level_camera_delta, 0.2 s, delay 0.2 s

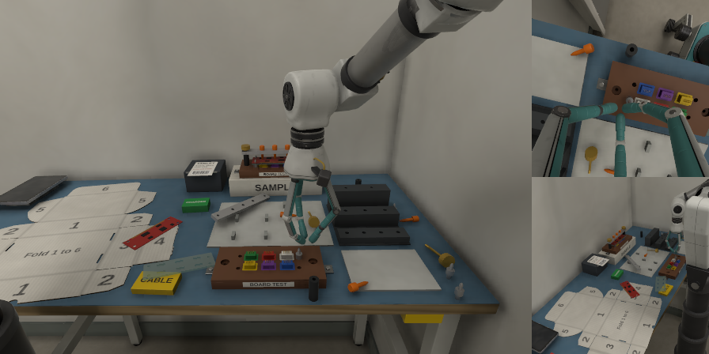R 70 371 517, 1 100 0, -95 1 30, 8, tips 0 -12 198, 8 5 198, -8 5 198. Base. Camera 435, -2 41 91, 100 4 0

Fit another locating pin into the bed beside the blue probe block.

R584491560500530495508t500498501i503502501m497502501 B500500500
